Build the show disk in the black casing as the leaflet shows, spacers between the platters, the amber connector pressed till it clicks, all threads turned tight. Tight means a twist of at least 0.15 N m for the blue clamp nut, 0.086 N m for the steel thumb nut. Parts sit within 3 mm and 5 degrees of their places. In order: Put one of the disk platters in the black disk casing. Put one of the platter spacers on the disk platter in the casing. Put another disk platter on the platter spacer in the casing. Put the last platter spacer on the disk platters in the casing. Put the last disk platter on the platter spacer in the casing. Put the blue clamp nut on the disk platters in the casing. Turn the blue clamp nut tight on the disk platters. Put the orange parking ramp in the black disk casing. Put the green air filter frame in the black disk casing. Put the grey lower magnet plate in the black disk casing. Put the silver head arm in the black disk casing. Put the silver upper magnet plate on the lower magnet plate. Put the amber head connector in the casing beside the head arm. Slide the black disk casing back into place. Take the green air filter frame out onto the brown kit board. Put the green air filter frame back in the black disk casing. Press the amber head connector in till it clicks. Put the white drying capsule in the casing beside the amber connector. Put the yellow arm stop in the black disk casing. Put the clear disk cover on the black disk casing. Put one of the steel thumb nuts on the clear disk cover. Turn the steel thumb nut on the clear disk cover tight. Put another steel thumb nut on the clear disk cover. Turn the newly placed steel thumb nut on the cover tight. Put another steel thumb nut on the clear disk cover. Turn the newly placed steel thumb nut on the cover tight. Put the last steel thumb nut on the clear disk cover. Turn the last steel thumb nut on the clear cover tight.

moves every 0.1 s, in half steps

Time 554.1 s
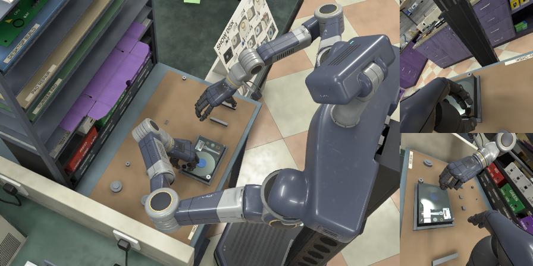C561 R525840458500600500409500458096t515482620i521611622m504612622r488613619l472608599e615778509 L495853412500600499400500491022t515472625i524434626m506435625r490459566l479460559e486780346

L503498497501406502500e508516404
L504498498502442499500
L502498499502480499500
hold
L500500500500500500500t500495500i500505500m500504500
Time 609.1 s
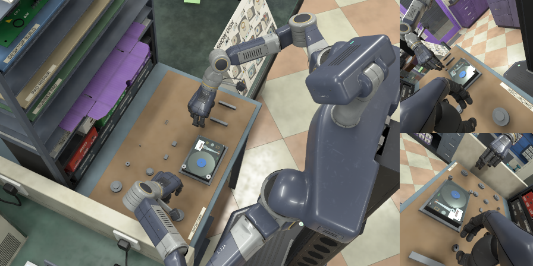C561 R513852457500600500448500414024t515527624i524566625m506567625r491540566l478539560e595786507 L486840379500600500442500419024t515473624i524434625m507434625r490460566l479461560e503773294

R501516497
R502512499
hold
hold
R502500499
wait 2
R503514501
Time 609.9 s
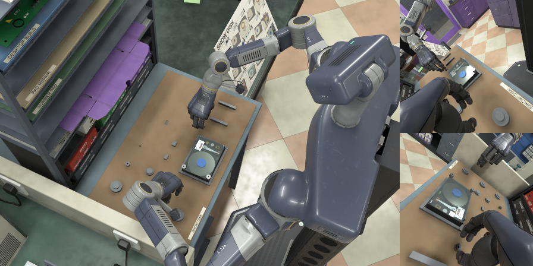C561 R513854457500600500448500415024t515527624i524566625m506567625r491540566l478539560e595788506 L486840379500600500442500419024t515473624i524434625m507434625r490460566l479461560e503773294

R503526501
R502526499
R502520499
R502512499
hold
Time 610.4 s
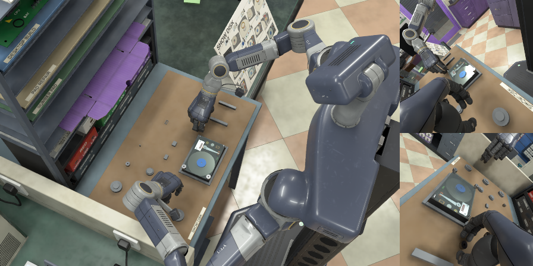C561 R513860457500600500448500414024t515527624i524566625m506567625r491540566l478539560e595792504 L486840379500600500442500419024t515473624i524434625m507434625r490460566l479461560e503773294

hold
Rt500504500i500496500m500496500
Rt500505500m500495500
Ri500496500
Rt500504500i500495500m500495500
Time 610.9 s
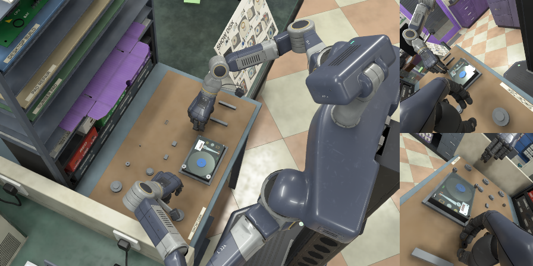C561 R513860457500600500448500415016t515532624i524563625m506562625r491540566l478539560e595792504 L486840379500600500442500419024t515473624i524434625m507434625r490460566l479461560e503773294

Rt500504500m500495500
Rt500504500i500495500m500495500
Rt500504500i500495500m500495500
Rt500499500i500495500m500501500
Rt500504499i500499499m500498499r499500499l501500499
